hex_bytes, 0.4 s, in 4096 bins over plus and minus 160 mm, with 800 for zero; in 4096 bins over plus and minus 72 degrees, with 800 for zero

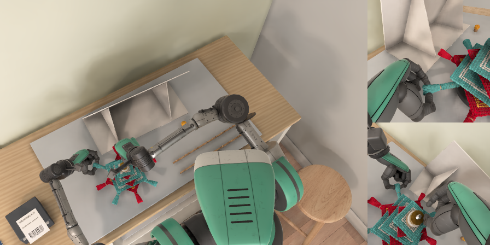R -112 1277 531, -1 100 1, -57 -1 82, 4, tips 13 36 121, 15 68 125, 7 43 71, -10 40 63, -21 39 57. L -228 1417 556, 57 82 -6, -9 -1 -100, 5, tips 14 -31 107, 19 -57 109, 6 -45 63, -10 -43 55, -22 -42 51. Base. Camera 2261, 7 88 47, 100 -8 0

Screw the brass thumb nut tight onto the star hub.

8088158118087FC307B308117C48048008008007FA8078108017FE811800800800805802802800800800FFF800800800800800800800800800800800800800800800800804801
